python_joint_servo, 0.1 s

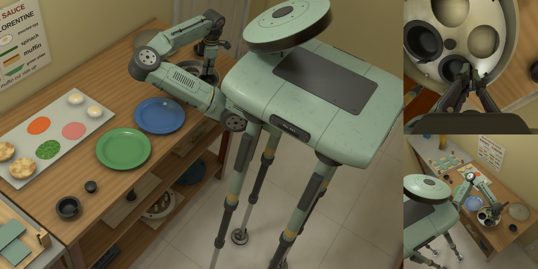R joints -30 110 75 128 -115 -89 -145, 499 -222 71, 0 0 -100, 70 -72 0, 3. Torso joints 618. Base. Camera -202 970 1226, 33 -57 -75, -81 -58 9
arm.servo_j([-0.522, 1.915, 1.305, 2.233, -2.002, -1.558, -2.527])
arm.gripper.move(0.003)
torso.move(0.618)
base.move(0.000, 0.000, 0.000)

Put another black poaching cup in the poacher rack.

arm.servo_j([-0.522, 1.908, 1.317, 2.243, -1.989, -1.550, -2.532])
arm.gripper.move(0.000)
